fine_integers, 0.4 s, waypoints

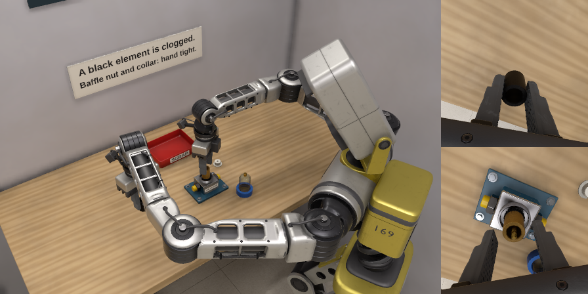R 492 13 103, 0 0 -100, 23 -97 0, 42. L 540 262 137, 0 0 -100, -19 -98 0, 25. Base. Camera -87 854 1047, 40 -65 -65, -85 -53 1
49203,1273,10283,-31157,-3677,0,4177,53959,26224,13658,31245,-3031,-29,2480,0,0,0

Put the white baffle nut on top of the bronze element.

49483,-2141,14490,-31265,-2582,-27,4177,53947,26222,13721,31245,-3032,-25,1899,20,9,8
